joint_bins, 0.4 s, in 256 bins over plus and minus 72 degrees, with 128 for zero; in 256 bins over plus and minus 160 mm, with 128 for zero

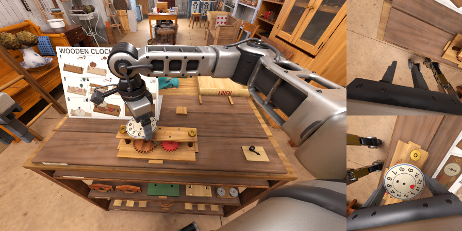R joints 87 23 -85 100 -92 94 157, 416 -46 140, 0 0 -100, 98 17 0, 98. L joints 94 54 -85 101 -86 98 -151, 449 257 189, 0 0 -100, -30 -95 0, 40. Torso joints 430. Base. Head -23 45. Camera 115 -31 466, 65 -27 -71, -39 -92 0

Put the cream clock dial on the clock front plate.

126 128 127 128 126 127 130 205 128 128 128 128 128 128 128 92 128 128 128 128 128 128
